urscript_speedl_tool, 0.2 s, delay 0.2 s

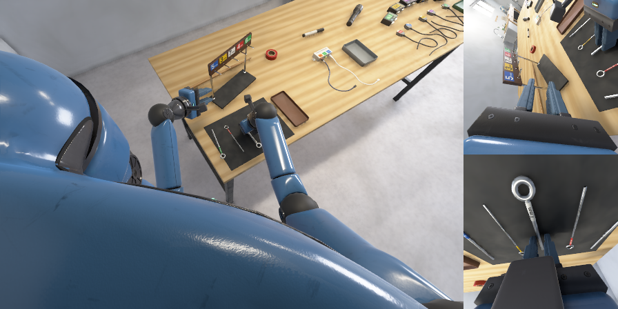R 61 756 469, -21 92 33, -84 0 -54, 17. L -91 603 519, 54 43 73, -1 87 -50, 26. Camera 772, 0 91 41, 100 0 0

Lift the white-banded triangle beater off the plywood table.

speedl(in_tool([-0.007, -0.001, -0.024, 0.00, 0.00, 0.00]), a=5) # right
rq_move(255) # right
speedl(in_tool([0.009, 0.001, 0.003, 0.04, 0.00, 0.02]), a=5) # left
rq_move(184) # left
